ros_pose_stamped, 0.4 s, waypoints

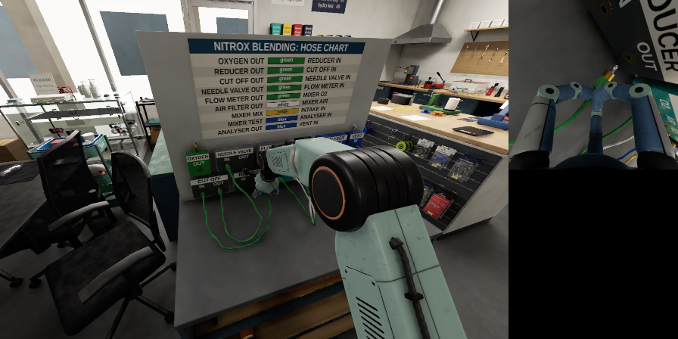R 653 -42 60, 45 -8 -89, 31 -92 24, 1, tips 0 -8 133, 7 3 127, -3 9 135. Base. Head -17 32. Camera 69 183 562, 81 -25 -53, -30 -95 0
pose: {position: {x: 0.6529, y: -0.0424, z: 0.0600}, orientation: {x: 0.955, y: 0.182, z: 0.221, w: 0.082}}
gripper: {position: 0.0009}
thumb: {thumb_x: 0.0000, thumb_y: -0.0079, thumb_z: 0.1333}
index: {index_x: 0.0072, index_y: 0.0030, index_z: 0.1274}
middle: {middle_x: -0.0034, middle_y: 0.0090, middle_z: 0.1345}
base: {forward: 0.0000, left: 0.0000, turn_left: 0.000}
head: {pan: -0.303, tilt: 0.553}

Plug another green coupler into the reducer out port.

pose: {position: {x: 0.6631, y: -0.0427, z: 0.0623}, orientation: {x: 0.954, y: 0.166, z: 0.233, w: 0.093}}
gripper: {position: 0.0005}
thumb: {thumb_x: 0.0000, thumb_y: 0.0065, thumb_z: 0.1222}
index: {index_x: -0.0008, index_y: -0.0005, index_z: 0.1217}
middle: {middle_x: 0.0140, middle_y: -0.0076, middle_z: 0.1160}
